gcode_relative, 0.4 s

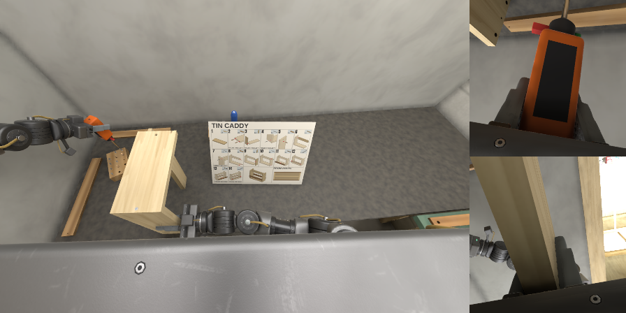R 236 237 165, 0 100 0, -100 0 -1, 18. L 633 547 212, 70 -33 -64, 42 91 -1, 42. Base. Camera 118 -2 764, 53 -2 -85, -3 -100 0

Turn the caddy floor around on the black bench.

T1 G91 G1 X0.0 Y0.0 Z0.0 A0.0 B0.0 C0.0 S0.4
T2 G91 G1 X0.0 Y0.0 Z0.0 A0.0 B0.0 C0.0 S32.2
